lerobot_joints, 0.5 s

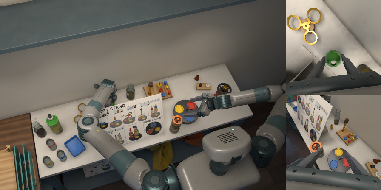R joints 74 59 -98 137 -137 52 -136, 503 -158 182, 41 44 -80, 72 -69 0, 104. L joints 75 31 -98 65 85 -70 90, 716 274 44, 0 0 -100, 81 -58 0, 66. Torso joints 894. Base. Camera -111 404 1678, 45 -19 -87, -31 -95 4
{"right_j1.pos": 73.6, "right_j2.pos": 59.3, "right_j3.pos": -98.2, "right_j4.pos": 137.1, "right_j5.pos": -137.3, "right_j6.pos": 52.1, "right_j7.pos": -135.8, "right_grip.pos": 81, "left_j1.pos": 74.9, "left_j2.pos": 31.3, "left_j3.pos": -98.4, "left_j4.pos": 65.4, "left_j5.pos": 84.7, "left_j6.pos": -69.9, "left_j7.pos": 90.4, "left_grip.pos": 52, "t1.pos": 893.5, "forward.pos": 0.0, "left.pos": 0.0, "turn_left.pos": 0.0}

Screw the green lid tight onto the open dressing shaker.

{"right_j1.pos": 77.6, "right_j2.pos": 63.2, "right_j3.pos": -125.8, "right_j4.pos": 122.1, "right_j5.pos": -131.7, "right_j6.pos": -1.9, "right_j7.pos": -173.0, "right_grip.pos": 81, "left_j1.pos": 74.8, "left_j2.pos": 31.1, "left_j3.pos": -98.4, "left_j4.pos": 65.1, "left_j5.pos": 84.8, "left_j6.pos": -69.9, "left_j7.pos": 90.1, "left_grip.pos": 44, "t1.pos": 893.5, "forward.pos": 0.0, "left.pos": 0.0, "turn_left.pos": 0.0}
